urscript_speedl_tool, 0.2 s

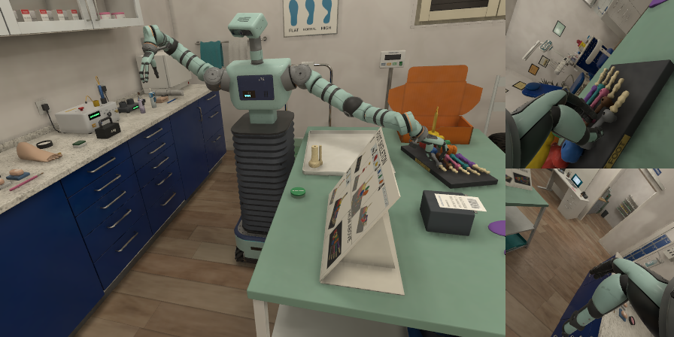R -474 204 1425, 0 100 0, -27 0 -96, 81, tips 13 -10 103, 18 89 104, 3 90 105. L 679 544 1102, 25 96 10, -96 23 13, 18, tips 13 -25 104, 18 -53 105, 4 -58 106. Base. Camera 600, -3 44 90, 100 8 0

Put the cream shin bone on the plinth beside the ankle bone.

speedl(in_tool([0.000, 0.000, 0.000, 0.00, 0.00, 0.00]), a=5) # right
rq_move(0) # right
set_thumb([0.000, 0.000, 0.000]) # right
set_index([0.000, 0.000, 0.000]) # right
set_middle([0.000, 0.000, 0.000]) # right
speedl(in_tool([-0.002, 0.005, -0.101, 0.01, 0.02, 0.09]), a=5) # left
rq_move(202) # left
set_thumb([0.000, 0.000, 0.000]) # left
set_index([0.000, 0.000, 0.000]) # left
set_middle([0.000, 0.019, 0.000]) # left
set_base([0.000, 0.000, 0.00])
